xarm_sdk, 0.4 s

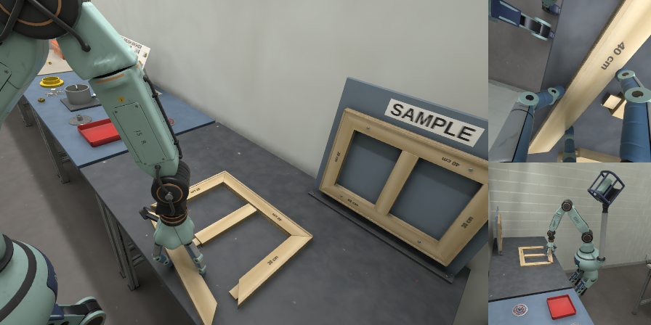R 297 -186 20, -3 0 -100, 98 -18 -3, 102, tips 0 -17 148, 69 39 147, -69 39 147. Base. Camera 92 -570 629, 61 55 -57, 71 -70 8
arm.set_servo_cartesian([296.6, -186.2, 19.9, -178.1, 0.3, 79.6])
arm.set_gripper_position(608)
arm.move_thumb(0.0, -17.3, 147.6)
arm.move_index(69.3, 39.3, 146.8)
arm.move_middle(-69.2, 39.2, 146.8)
base.move(0.0, 0.0, 0.0)

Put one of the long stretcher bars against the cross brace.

arm.set_servo_cartesian([307.2, -170.2, 19.2, -178.1, 0.2, 80.1])
arm.set_gripper_position(522)
arm.move_thumb(0.0, -8.2, 143.7)
arm.move_index(66.7, 33.2, 148.5)
arm.move_middle(-65.1, 32.1, 149.0)
base.move(0.1, 0.0, 0.0)
